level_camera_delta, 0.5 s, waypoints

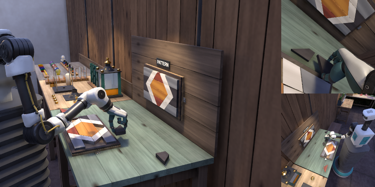R -113 555 1326, 3 100 2, 92 -3 40, 29, tips 15 16 124, 15 74 125, 7 45 63, -10 42 56, -22 42 51. Base. Camera 622, 0 27 96, 100 1 0

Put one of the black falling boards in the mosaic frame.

R418502438499501501485t502523495i503477494m500500500r500500500l500500500
